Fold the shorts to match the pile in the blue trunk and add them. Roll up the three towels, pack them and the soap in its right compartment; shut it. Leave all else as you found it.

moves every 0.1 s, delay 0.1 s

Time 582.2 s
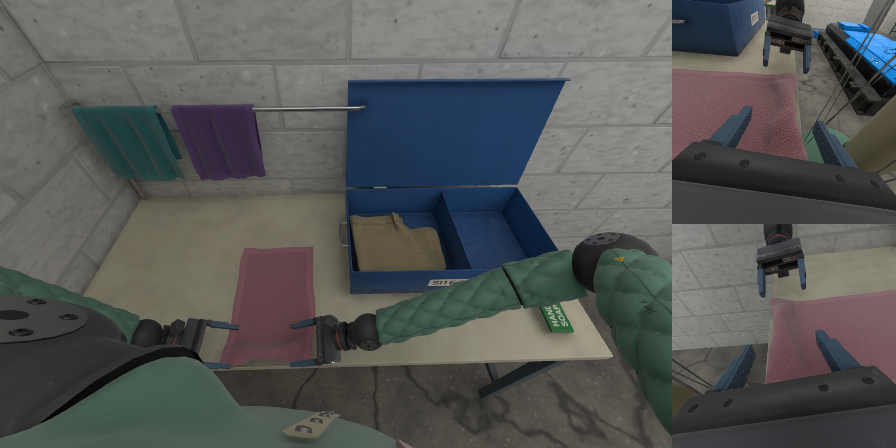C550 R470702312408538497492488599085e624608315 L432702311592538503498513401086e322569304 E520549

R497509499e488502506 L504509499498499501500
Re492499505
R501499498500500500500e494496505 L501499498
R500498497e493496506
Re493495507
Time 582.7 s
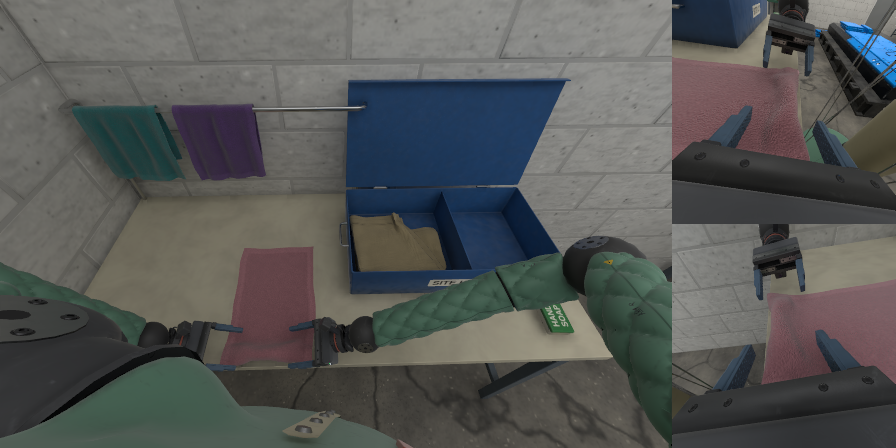C550 R469706312408539497493490599085e622611315 L434705311592539503499510400086e323573306 E520549

Re493495507
Re494495506
hold
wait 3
R499503497499500500497 L501503498499500500497
R498507497497501500500 L502507497497499500500
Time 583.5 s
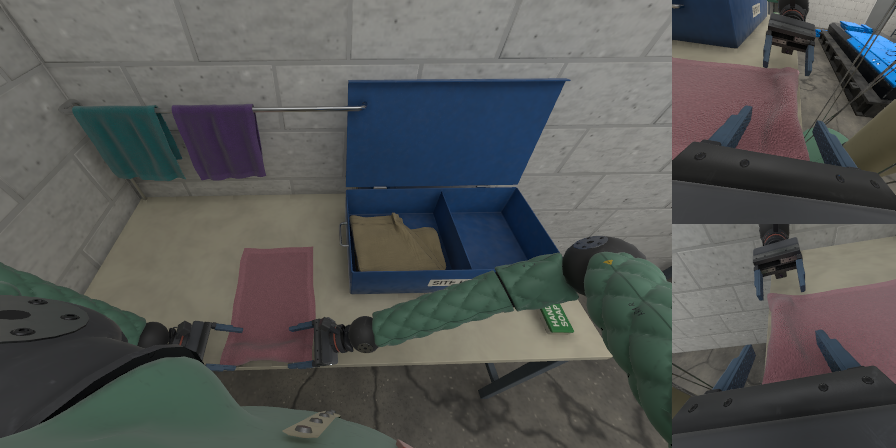C550 R468706312408539497493491599085e621611315 L434705311592539503499510400086e323573306 E520549

R498509496497501500497 L503509496496498500497
R499509497497501500500 L503509497497498500500
R499507497498501500497 L503507498498499500497
R499506498 L502506498
R500505498499501500497 L501505498499500500497
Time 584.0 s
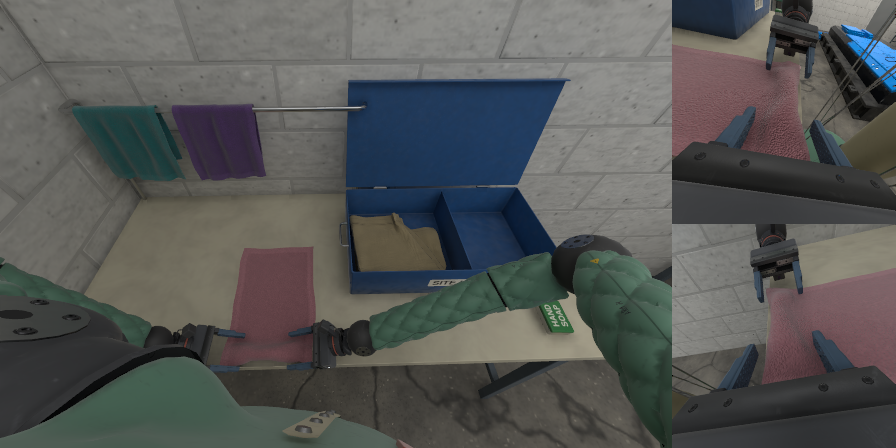C550 R467710311408539497495496600077e618612316 L435710310592539503501504400077e325577308 E520549

R500504499 L501505498
R499504499 L501505499
R499504499 L502504499
L502502499
hold
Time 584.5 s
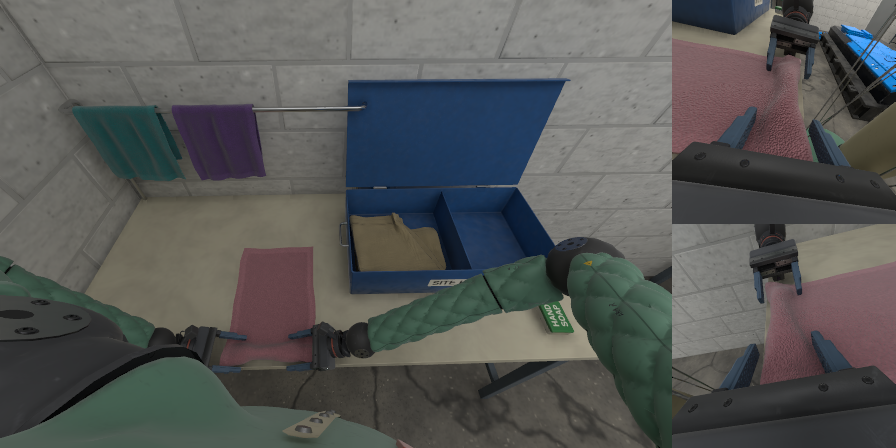C550 R467713311408539497495496600074e616614317 L435713310592539503501504400074e326580309 E520549

hold
R500500498499500500497 L500499499499499501497
hold
L500499499500500500500
R501499498500500499497
L501499498500500500497
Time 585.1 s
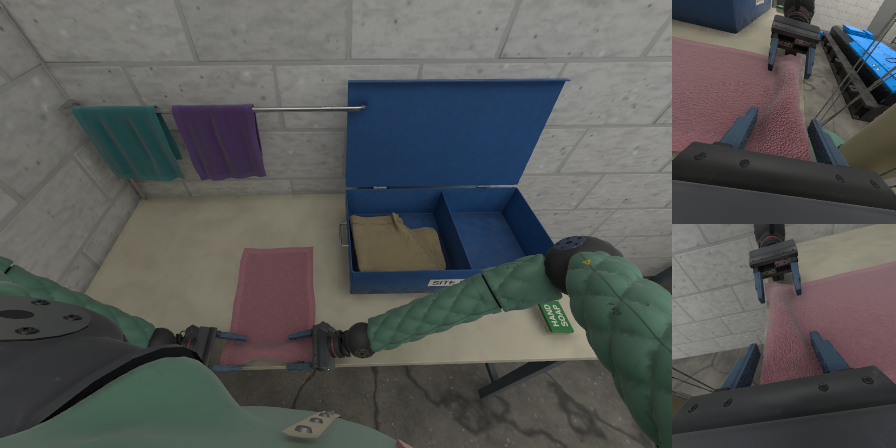C550 R467713311408538497496497600071e615613317 L435713310592539503502503400070e326580309 E520549

R501499498500500500497
L501499498500500500497
R500500498500500500497
L501499499500500501497
R500499498500500499497
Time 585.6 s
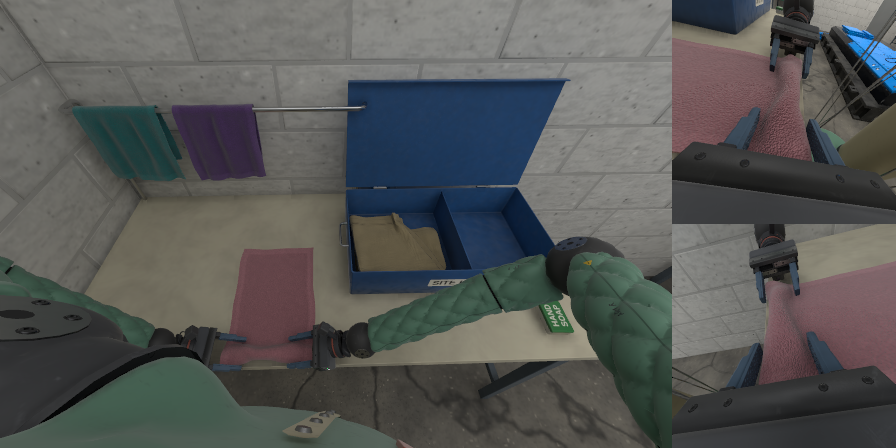C550 R467713311408538497495496600062e616613317 L435713310592539503502504400065e326580309 E520549

L501499499500500500497
R500499498499500500497
L500499498500500500497
R500500499500500500497
L501499498500500500497
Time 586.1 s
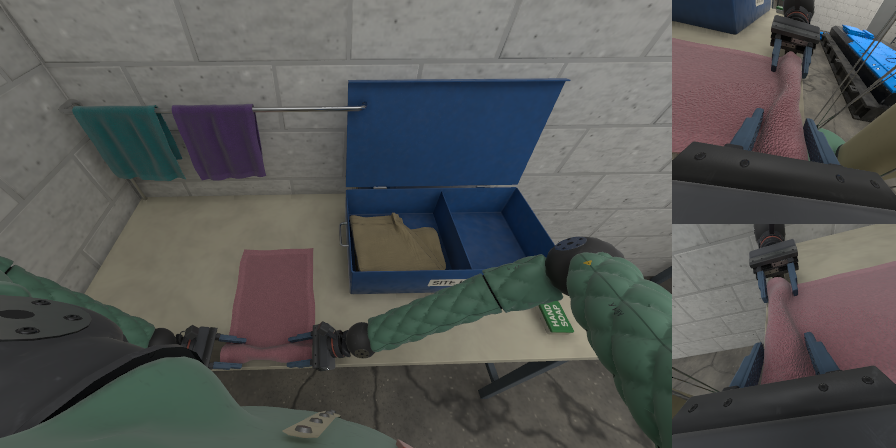C550 R467713311408539497496497600056e616613317 L435713310592539503502504400056e326580309 E520549

R501499498500500499497 L501499499
L501499499500500500497
R500500498499500500497
L501499499499500501497
R500499498500500500497
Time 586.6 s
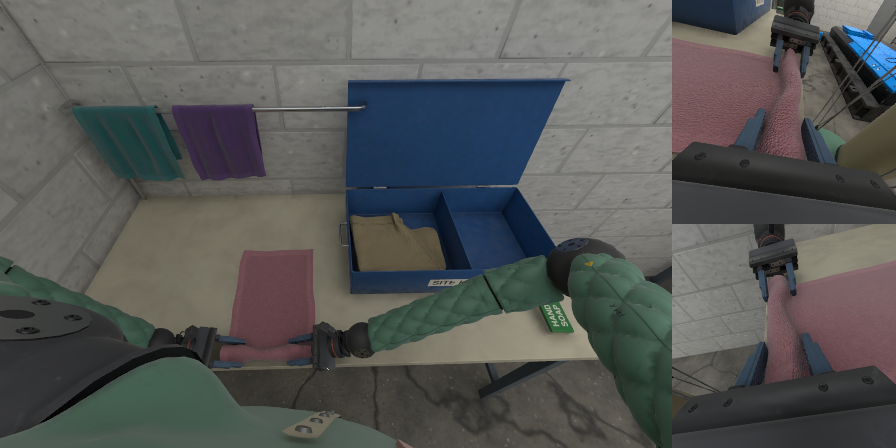C550 R467713311408539497496497600047e616614317 L435713310592539503502504400050e326580309 E520549

L500500498500500500497
R500500498500500499497
L501499498500500500497
R500500498499500500497
L501499499500500501497
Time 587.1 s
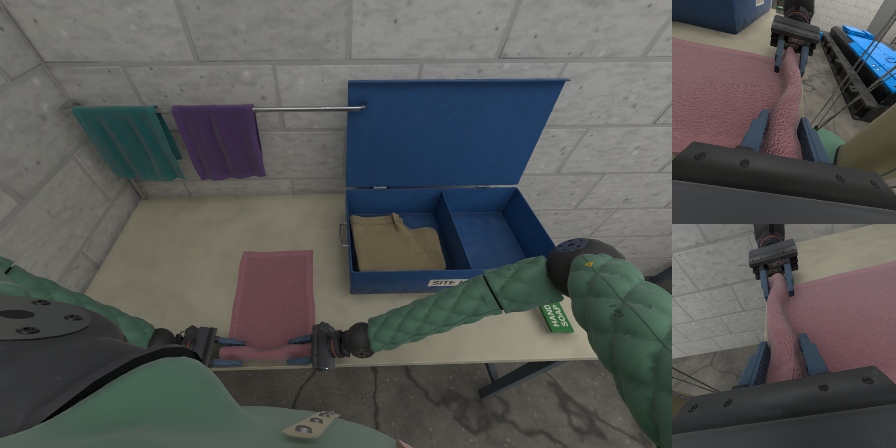C550 R467713311408539497496496600042e616614316 L435713310592539503502503400041e326580309 E520549

R501500498500500500497 L500500499
L500500499500500500497
R501500498500500499497
L501499498500500500497
R500500498499500499497
